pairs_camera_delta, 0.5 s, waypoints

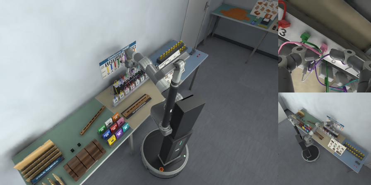R -120 -242 1877, -5 64 77, 20 -75 64, 18, tips 0 -22 158, 30 123 159, 0 20 160, -30 123 158. Base. Camera 1442, 0 -65 -76

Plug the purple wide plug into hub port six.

position x=+0 y=+2 z=+3 rotation rx=+0.0 ry=+0.0 rz=+0.1 grip=-9 thumb thumb_x=+0 thumb_y=+4 thumb_z=+0 index index_x=+0 index_y=+2 index_z=-2 middle middle_x=+0 middle_y=-4 middle_z=+0 ring ring_x=+0 ring_y=+1 ring_z=-2 | base forward=+0 left=+0 turn_left=+0.0
